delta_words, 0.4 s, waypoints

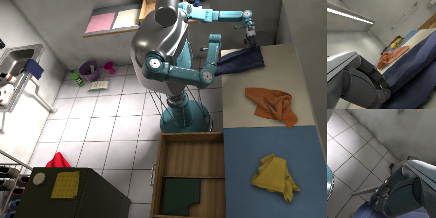R 52 1268 1251, -4 95 -32, 11 32 94, 0, tips 12 41 124, 22 47 125, 3 50 125. L 306 1265 1320, 4 83 -56, -5 56 82, 0, tips 15 -43 122, 20 -56 124, 4 -55 123. Base. Camera 2121, -19 79 58, 97 24 0

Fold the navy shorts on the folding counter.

R down 2 tipaway 0t509539477i495473483m503485491 L down 2 away 1 tipaway 0t502484493i501512496m500502499 B500500500
